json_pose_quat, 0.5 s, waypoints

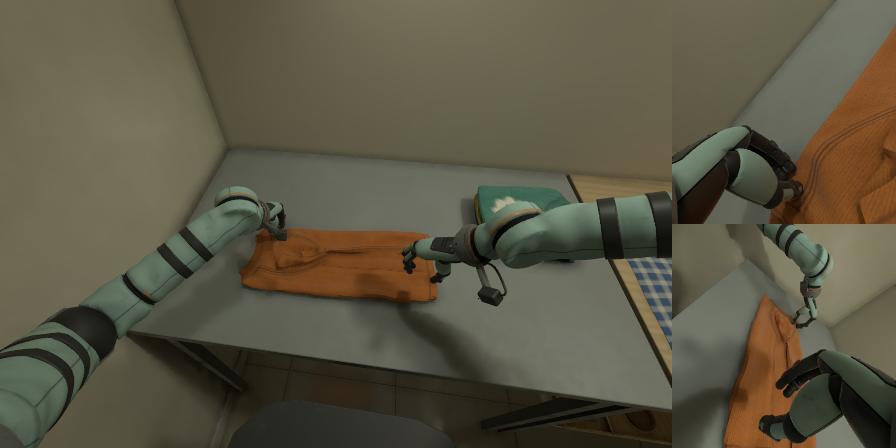R 419 -106 93, 0 0 -100, 42 91 0, 32, tips 13 17 104, 18 62 105, 4 62 105. L 539 222 16, 0 0 -100, -100 7 0, 9, tips 13 -29 104, 18 -50 105, 3 -50 105. Base. Head 8 46. Camera 120 11 596, 62 10 -78, 14 -99 -1
{"right": {"position": [0.419, -0.106, 0.093], "rotation": [0.000, 0.215, 0.977, -0.001], "gripper": 0.032, "thumb": [0.013, 0.017, 0.104], "index": [0.018, 0.062, 0.105], "middle": [0.004, 0.062, 0.105]}, "left": {"position": [0.539, 0.222, 0.016], "rotation": [0.001, 0.683, -0.730, -0.002], "gripper": 0.009, "thumb": [0.013, -0.029, 0.104], "index": [0.018, -0.050, 0.105], "middle": [0.003, -0.050, 0.105]}, "base": [0.000, 0.000, 0.000], "head": [0.139, 0.803]}

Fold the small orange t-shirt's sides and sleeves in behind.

{"left": {"position": [0.579, 0.221, 0.014], "rotation": [-0.004, 0.610, -0.792, -0.002], "gripper": 0.010, "thumb": [0.013, -0.028, 0.104], "middle": [0.003, -0.052, 0.106]}, "head": [0.138, 0.803]}
